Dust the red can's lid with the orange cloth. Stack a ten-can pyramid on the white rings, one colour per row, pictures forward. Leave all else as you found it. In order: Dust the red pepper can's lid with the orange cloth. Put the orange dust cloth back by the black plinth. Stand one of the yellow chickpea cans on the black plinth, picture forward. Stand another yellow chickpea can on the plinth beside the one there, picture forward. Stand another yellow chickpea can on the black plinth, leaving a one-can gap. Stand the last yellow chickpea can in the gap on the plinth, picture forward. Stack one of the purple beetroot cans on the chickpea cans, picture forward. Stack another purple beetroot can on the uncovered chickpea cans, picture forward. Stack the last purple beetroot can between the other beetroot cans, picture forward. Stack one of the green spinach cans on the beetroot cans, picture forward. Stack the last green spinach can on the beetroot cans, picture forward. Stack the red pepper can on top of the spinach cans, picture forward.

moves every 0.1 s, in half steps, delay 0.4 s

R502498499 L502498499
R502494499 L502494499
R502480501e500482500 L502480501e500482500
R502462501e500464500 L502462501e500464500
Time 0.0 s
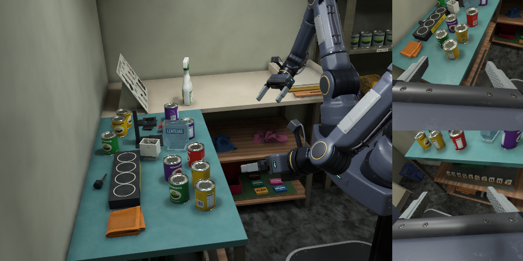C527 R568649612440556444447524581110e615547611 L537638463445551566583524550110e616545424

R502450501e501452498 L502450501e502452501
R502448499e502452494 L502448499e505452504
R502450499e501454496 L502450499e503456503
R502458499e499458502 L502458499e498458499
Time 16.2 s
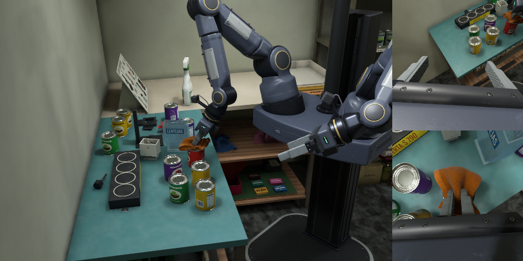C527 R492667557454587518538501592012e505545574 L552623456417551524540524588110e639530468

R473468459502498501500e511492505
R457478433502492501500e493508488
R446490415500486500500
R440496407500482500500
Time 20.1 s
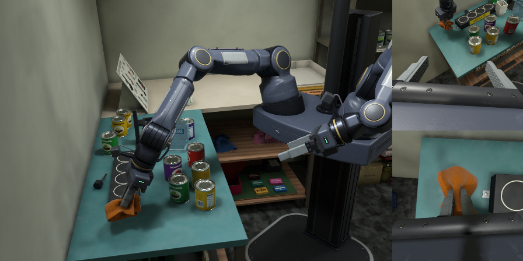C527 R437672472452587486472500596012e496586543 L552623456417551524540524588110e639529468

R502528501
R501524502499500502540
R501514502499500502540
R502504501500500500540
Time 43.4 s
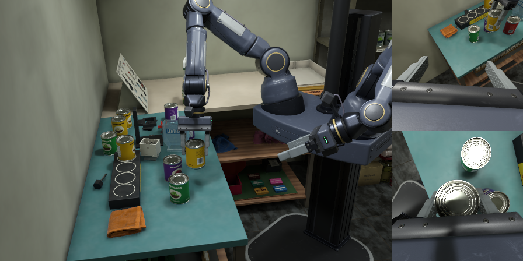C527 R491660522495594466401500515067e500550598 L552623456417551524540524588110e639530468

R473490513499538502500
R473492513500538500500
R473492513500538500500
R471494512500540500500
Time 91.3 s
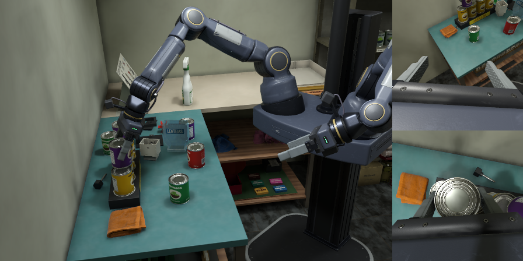C527 R428652514456588481460500592082e493561581 L552623456417551524540524588110e639530468

R505446506
R507432512
R517434528
R525448549
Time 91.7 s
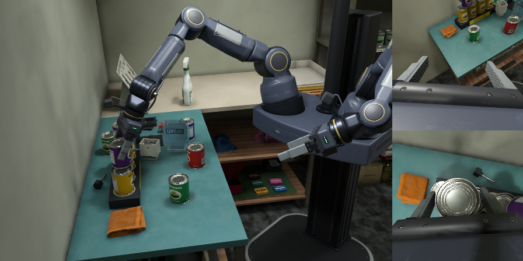C527 R428650514456588481460500592083e493560581 L552623456417551524540524588110e639530468

R539472572501500496500
R547494587502500494500
R554508599502500492500
R555514602503500490500
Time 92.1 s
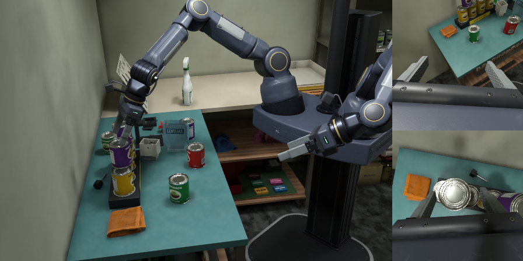C527 R430638518456588481460500592083e496554585 L552623456417551524540524588110e639530468

R554514599505500489500
R553516601505500489500
R553516601505500491500
R555516602503502490500
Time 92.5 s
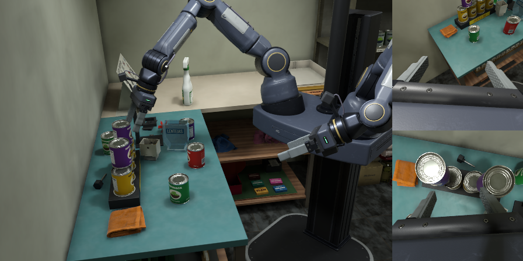C527 R439637536459590482460500592083e504544598 L552623456417551524541524588110e639530468

R556514600505502489500
R555514602505500489500
R554514599505500489500
R554516599503500488500
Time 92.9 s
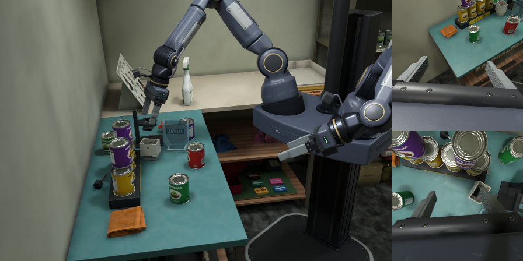C527 R450640557466593485460500592083e513538609 L552623456417551524541524588110e639530468

R554514599503500488500
R555516602505500491500
R556518600505500491500
R556522600505500491500
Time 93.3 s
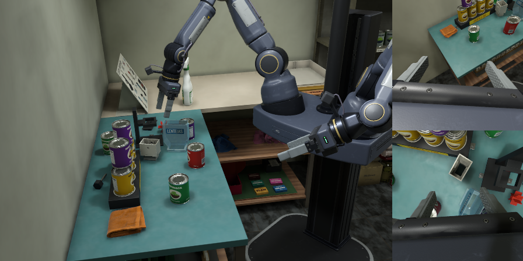C527 R462644578473596489461500592083e524534616 L552623456417551524541524588110e639530468

R551534594505500491500
R546550584504500493500
R536564563502500494500
R524566540
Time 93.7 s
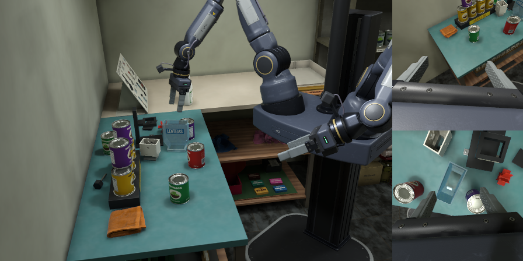C527 R473648599480597491461500592083e532531620 L552623456417551524540524588110e639530468

R511552520
R504534507
R501516502
hold
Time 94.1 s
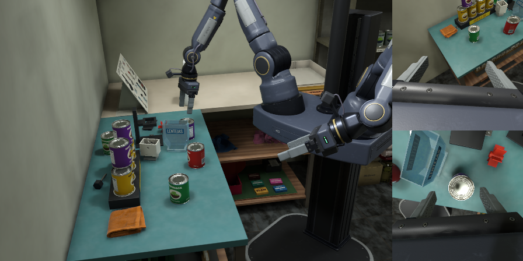C527 R482659615484598493461501592083e532534626 L552623456417551524540524588110e639530468

R502498501
hold
R502500501
R500508500
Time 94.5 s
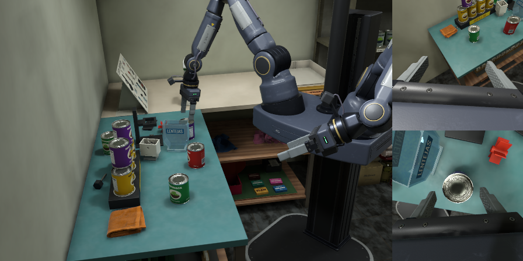C527 R482666616484598493461500592083e527539630 L552623456417551524540524588110e639530468

R498520499
R496536499
R496548499
R498554499
R500550500
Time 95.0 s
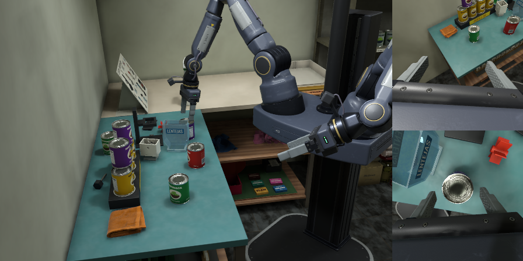C527 R482667616484598493461500592083e527539630 L552623456417551524540524588110e639530468

R502538501
R502526501
R503512503
hold
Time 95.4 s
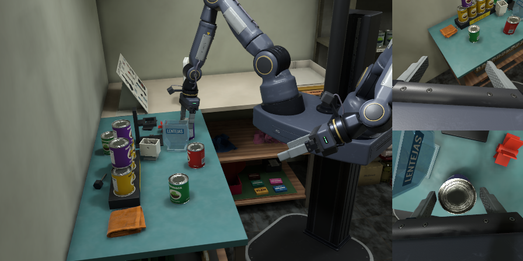C527 R481677616484598493461500592083e519546630 L552623456417551524540524588110e639530468

hold
R502498501500500500460
R502498501500500500460
R502498501500500500460
